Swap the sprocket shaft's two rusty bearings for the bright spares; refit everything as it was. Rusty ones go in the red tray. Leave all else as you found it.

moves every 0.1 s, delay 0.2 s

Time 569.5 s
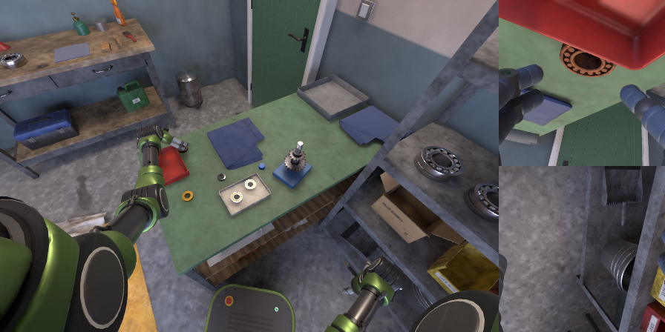C554 R608729278532591528569458558126t500425646i512574647m488574647e538653218 L413692425544581538424511564065t500542645i512460646m488460646e427631311

L500515499
L500514499
L500511499
L500507499
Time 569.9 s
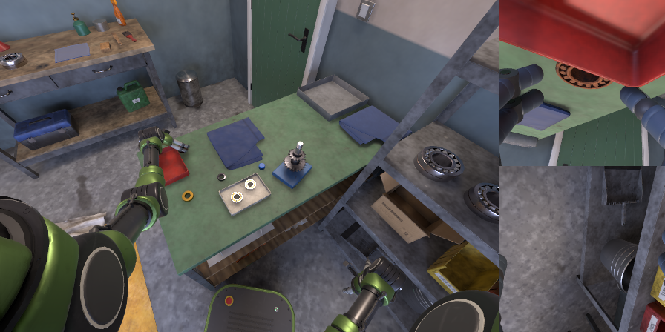C554 R608729278532591528569458558126t500425646i512574647m488574647e538653218 L412696425543582538424511564065t500542645i512460646m488460646e427630312

hold
hold
hold
L501491499
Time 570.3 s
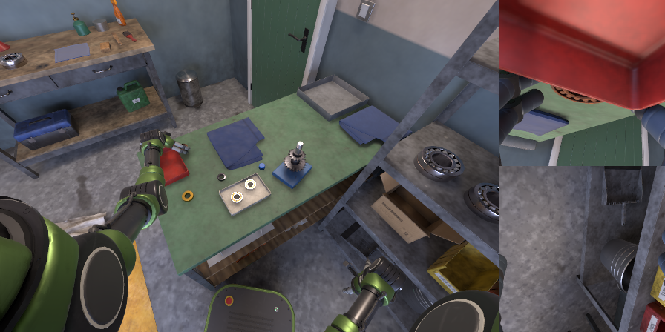C554 R608729278532591528569458558126t500425646i512574647m488574647e538653218 L412699425543582538424511564064t500542645i512460646m488460646e427629313

L501484499
L501478499
L501478498
L501484498
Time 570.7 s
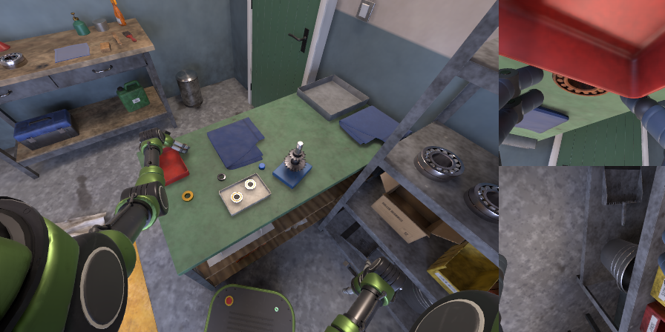C554 R608729278532591528569458558126t500425646i512574647m488574647e538653217 L412694425543582538424511564065t500542645i512460646m488460646e427630311

hold
hold
hold
hold
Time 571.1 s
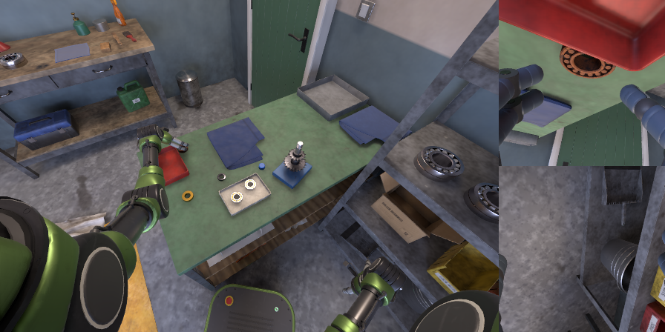C554 R608729278532591528569458558126t500425646i512574647m488574647e538653218 L412692425543582538424511564065t500542645i512460646m488460646e427631311

L500504499
L500510498
L500515498
L500515499
L500513499
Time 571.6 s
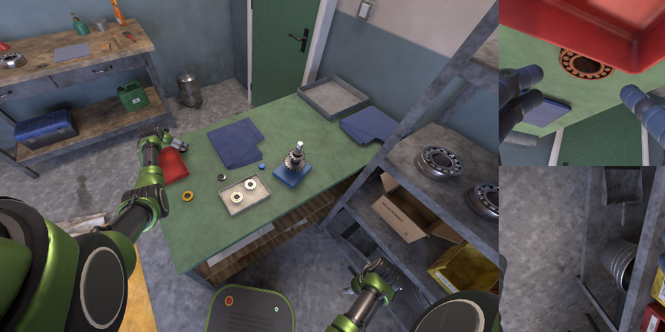C554 R608729278532591528569458558126t500425646i512574647m488574647e538653218 L412694425543582538424511564065t500542645i512460646m488460646e427631311

L500511499500499500500
hold
hold
hold
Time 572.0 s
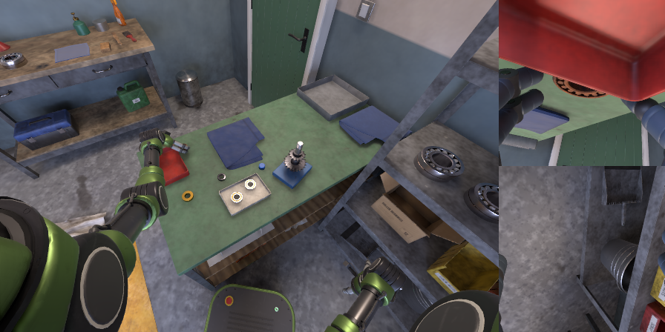C554 R608729278532591528569458558126t500425646i512574647m488574647e538653218 L412698425543582538424511564065t500542645i512460646m488460646e427630312

hold
L501491499
L501484499
L501479499
L501479498
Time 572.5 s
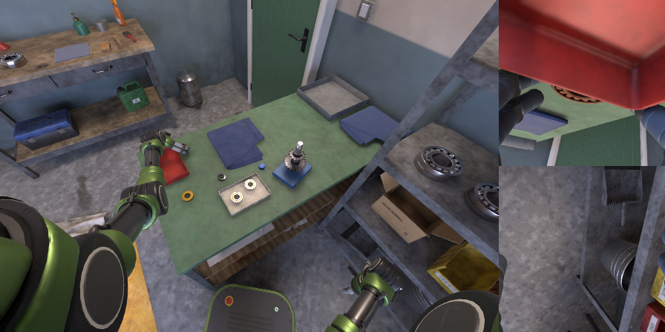C554 R608729278532591528569458558126t500425646i512574647m488574647e538653217 L412698425543582538424511564065t500542645i512460646m488460646e427630312

L500484498
hold
L500496499
hold
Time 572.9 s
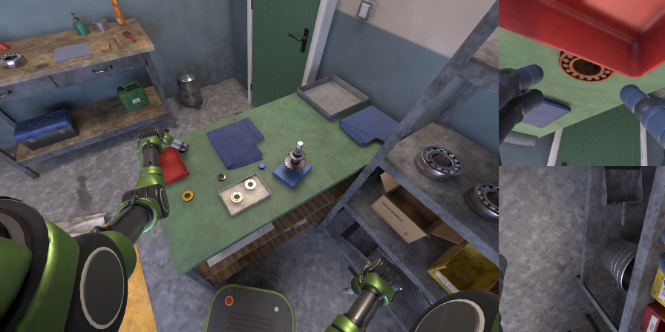C554 R608729278532591528569458558126t500425646i512574647m488574647e538653218 L412692424543582538424511564065t500542645i512460646m488460646e428631310

hold
L501504499
L501510499
L501515499
L501515500
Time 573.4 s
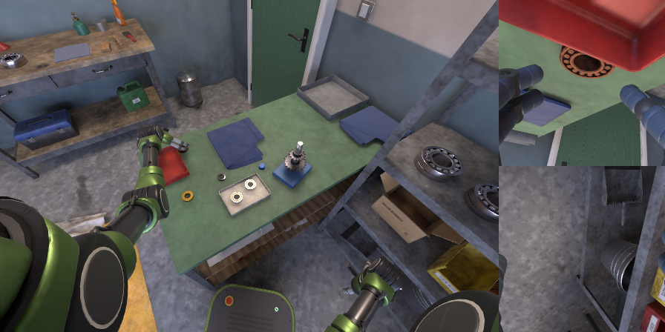C554 R608729278532591528569458558126t500425646i512574647m488574647e538653218 L412692424543582538424511564065t500542645i512460646m488460646e427631311

L500513500
L500511499
hold
hold
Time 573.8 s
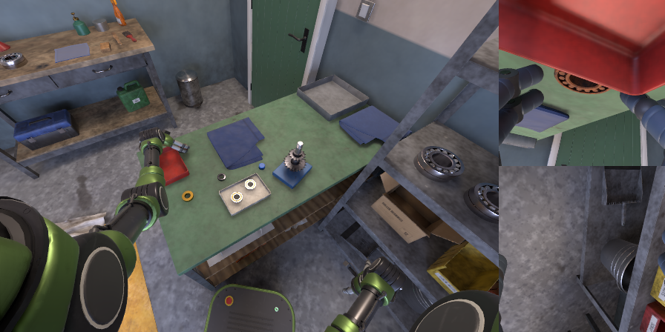C554 R608729278532591528569458558126t500425646i512574647m488574647e538653217 L412698425543582538424511564065t500542645i512460646m488460646e427630312

hold
hold
L501492499
L501484499
L501478499
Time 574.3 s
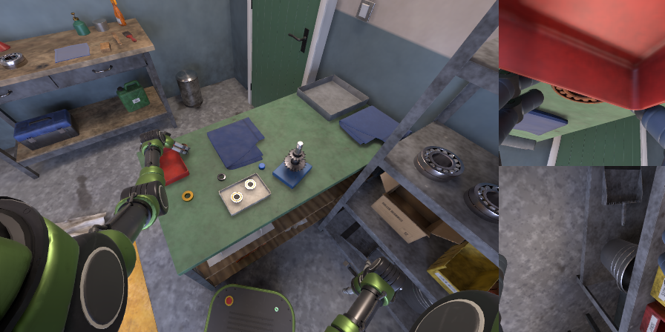C554 R608729278532591528569458558126t500425646i512574647m488574647e538653218 L412699425543582538424511564065t500542645i512460646m488460646e427630312

L501478499
L501484499
hold
hold
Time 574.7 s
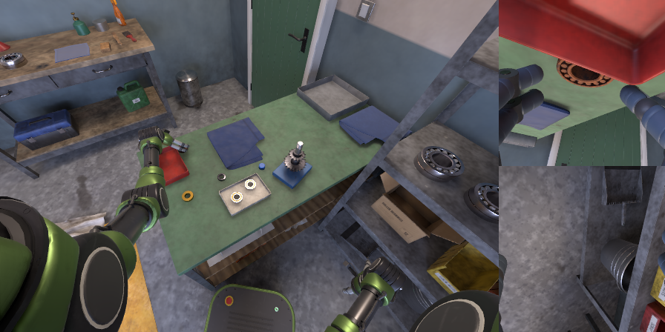C554 R608729278532591528569458558126t500425646i512574647m488574647e538653218 L412692425543582538424511564065t500542645i512460646m488460646e428631311

hold
hold
L500504499
L500510499
L500515498500501500500
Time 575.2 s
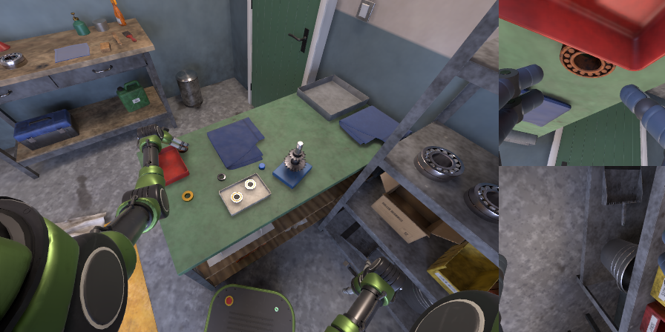C554 R608729278532591528569458558126t500425646i512574647m488574647e538653218 L412692425543582538424511564065t500542645i512460646m488460646e428631311

L500516499
L500514499
L500511499
hold
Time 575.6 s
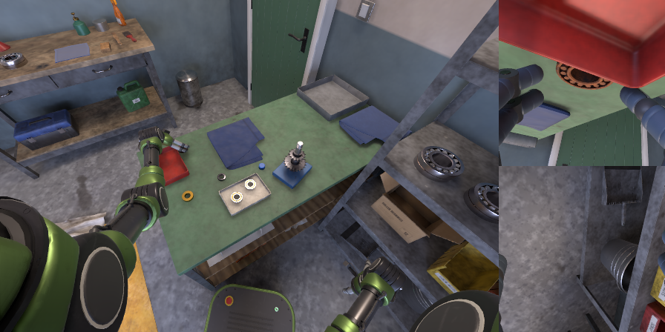C554 R608729278532591528569458558126t500425646i512574647m488574647e538653218 L412697425544582537424511564065t500542645i512460646m488460646e427630312

hold
hold
hold
L501492499
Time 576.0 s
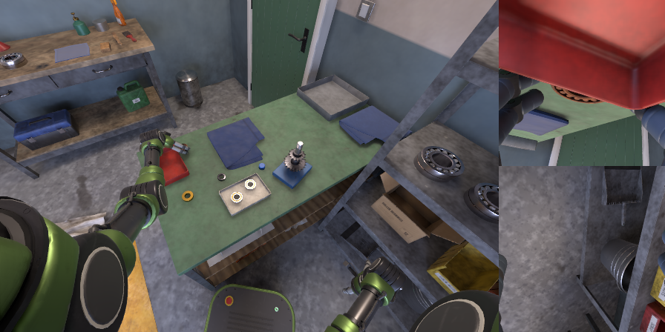C554 R608729278532591528569458558126t500425646i512574647m488574647e538653218 L412699425544582537424511564065t500542645i512460646m488460646e427629313

L501484499
L501478499
L501478498
L501485498
hold
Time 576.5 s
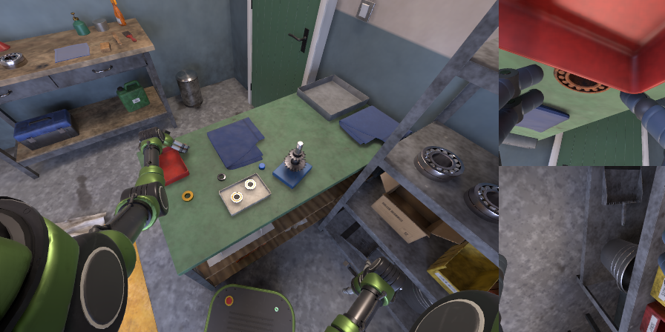C554 R608729278532591528569458558126t500425646i512574647m488574647e538653217 L412694425543582537424511564065t500542645i512460646m488460646e427631311

L500496499
hold
hold
hold
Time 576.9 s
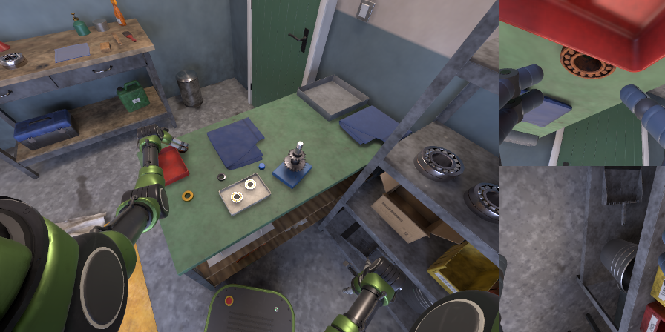C554 R608729278532591528569458558126t500425646i512574647m488574647e538653218 L412692424544582537424511564065t500542645i512460646m488460646e427631311

L501504499
L501510500
L501515500
L500516499
L500514498
